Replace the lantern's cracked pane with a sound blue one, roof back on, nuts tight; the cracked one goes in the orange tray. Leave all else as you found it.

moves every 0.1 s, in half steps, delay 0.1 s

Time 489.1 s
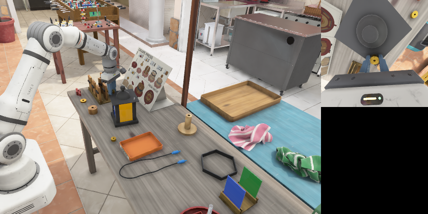C533 R434663532500600500466500406024e396564457

R498500499497398500500
R498500499497398500500
R498500499497398500500
R498500499497398500500
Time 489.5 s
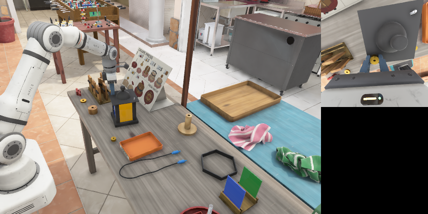C533 R434663532500600501538501407024e396564457

R498500499497406500500
R498500499497442500500
hold
hold
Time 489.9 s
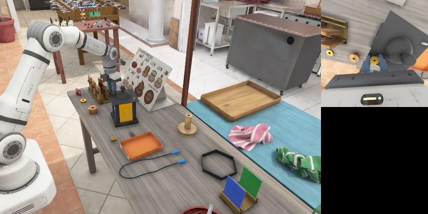C533 R434663532500600501580500439024e396564457

R498500499498500499510
R498500499498500499508
hold
hold
hold
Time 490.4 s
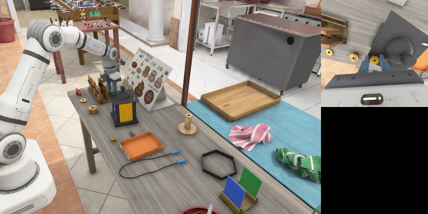C533 R434663532500600500580500440032e396564457

R503498500500528500500
R500498500500570500500
R500500500500598500500
R500500500500606500500
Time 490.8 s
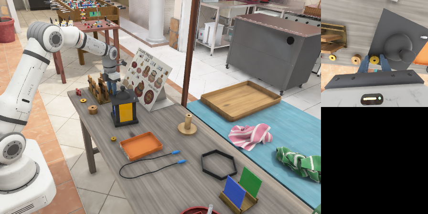C533 R434663532500600500564500423032e396564457

R501500498501608498500
R501500498501610498500
R498498499501610498500
R500498500500608500500
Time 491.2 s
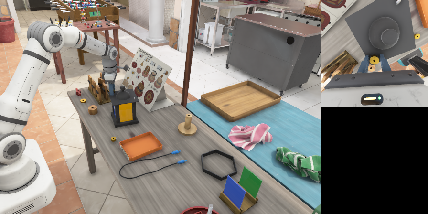C533 R434663532500600500492500400032e396565457

R500500500500608500500
R500500500501608498500
R500500500501608498500
R498498499501608498500
